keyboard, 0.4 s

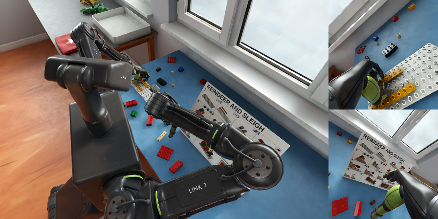R 66 617 431, 0 100 0, 94 0 33, 96, tips 15 -12 123, 21 106 124, 4 106 125, -13 107 122, -28 104 102. L -162 866 999, 1 100 -3, -83 0 -55, 4, tips 18 -33 107, 19 -58 108, 7 -45 63, -10 -43 56, -22 -42 51. Base. Camera 875, -2 75 66, 100 2 0

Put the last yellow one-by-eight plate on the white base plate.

L> r1 z7 thumb -1 16 8 index -3 -16 7 middle 0 0 -1 ring 0 0 -1 little 0 0 -1
